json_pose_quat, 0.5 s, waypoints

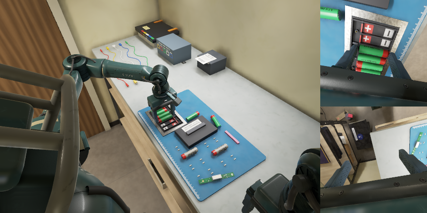R 362 -205 239, 0 0 -100, 0 100 0, 110. L 437 330 33, 0 0 -100, -100 1 0, 71. Base. Camera 190 -206 634, 29 68 -68, 87 -48 -10
{"right": {"position": [0.362, -0.205, 0.239], "rotation": [0.000, 0.000, -1.000, 0.000], "gripper": 0.110}, "left": {"position": [0.437, 0.330, 0.033], "rotation": [0.001, -0.705, 0.709, 0.000], "gripper": 0.071}, "base": [0.000, 0.000, 0.000]}

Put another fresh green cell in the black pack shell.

{"left": {"position": [0.446, 0.323, 0.059], "rotation": [0.000, -0.730, 0.683, 0.000]}}
